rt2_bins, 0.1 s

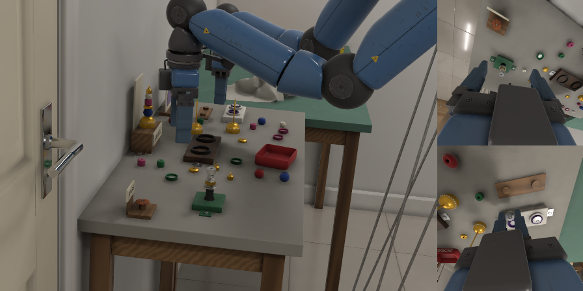R 373 -631 59, 0 0 -100, -27 -96 0, 21. L 548 -54 155, 0 0 -100, 0 -100 0, 94. Base. Camera 708 1284 581, -17 -93 -32, -99 15 7

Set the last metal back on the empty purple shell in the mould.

0 120 130 128 128 128 128 213 128 128 128 128 128 128 0 128 128 128
